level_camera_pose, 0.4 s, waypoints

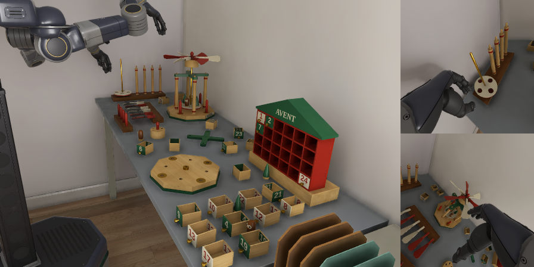R -235 109 1572, 0 100 0, 76 0 65, 96, tips 15 -12 123, 21 106 124, 4 106 125, -13 107 122, -28 104 102. L -562 368 1941, 21 98 -3, -13 0 -99, 26, tips 15 -26 125, 24 -67 126, 7 -67 125, -10 -40 66, -21 -39 59. Base. Camera 568, 1 37 93, 100 -4 0
R441527643500600500576500565096t500500500i500500500m500500500r500500500l500500500 L360592735521598497487500401026t500500500i500500500m500500500r500500500l500500500 B500500500

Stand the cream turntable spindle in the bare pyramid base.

L366605745526596502506500400026
